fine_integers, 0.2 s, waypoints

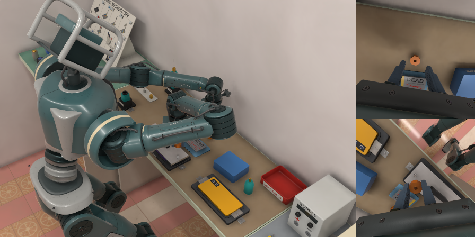R 349 -112 108, 1 0 -100, -82 57 -1, 27. L 550 -70 65, 0 0 -100, -8 -100 0, 47. Base. Camera -321 -1067 1203, 44 63 -64, 82 -57 0
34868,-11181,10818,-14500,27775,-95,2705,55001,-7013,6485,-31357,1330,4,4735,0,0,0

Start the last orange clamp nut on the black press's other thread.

34754,-11345,8718,-14493,27779,-96,2166,54838,-6899,4185,-31355,1198,11,4735,-3,-2,0
